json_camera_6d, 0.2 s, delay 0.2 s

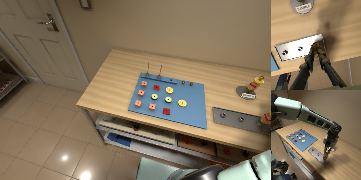R 651 92 576, 0 62 78, 97 20 -16, 17. Base. Camera 659, 0 -63 -78
{"arm": {"position": [0.651, 0.092, 0.576], "rotation": [0.257, -0.756, 0.603, 0.966, 0.202, -0.159], "gripper": 0.017}, "base": [0.000, 0.000, 0.000]}

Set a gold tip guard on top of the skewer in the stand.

{"arm": {"position": [0.651, 0.092, 0.576], "rotation": [0.257, -0.756, 0.603, 0.966, 0.201, -0.159], "gripper": 0.032}, "base": [0.000, 0.000, 0.000]}
